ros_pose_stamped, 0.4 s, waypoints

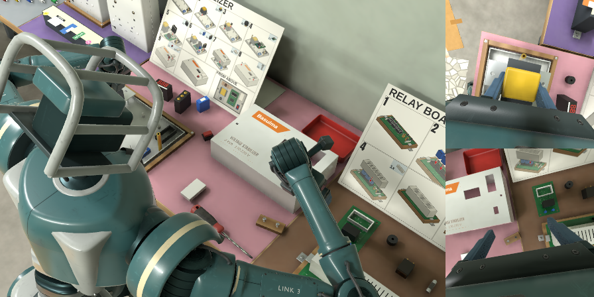R 447 -218 173, 42 0 -91, 1 -100 1, 110. L 389 437 90, 1 33 -94, 100 0 1, 56. Base. Camera -254 -601 1214, 48 44 -76, 67 -74 0
right_pose: {position: {x: 0.4473, y: -0.2184, z: 0.1726}, orientation: {x: 0.977, y: 0.007, z: 0.215, w: 0.001}}
right_gripper: {position: 0.1100}
left_pose: {position: {x: 0.3892, y: 0.4372, z: 0.0896}, orientation: {x: -0.697, y: -0.697, z: -0.121, w: 0.116}}
left_gripper: {position: 0.0559}
base: {forward: 0.0000, left: 0.0000, turn_left: 0.000}

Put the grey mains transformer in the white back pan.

right_pose: {position: {x: 0.4463, y: -0.2194, z: 0.1730}, orientation: {x: 0.976, y: 0.008, z: 0.216, w: 0.000}}
left_pose: {position: {x: 0.3882, y: 0.4348, z: 0.0818}, orientation: {x: -0.696, y: -0.697, z: -0.125, w: 0.116}}
left_gripper: {position: 0.0460}
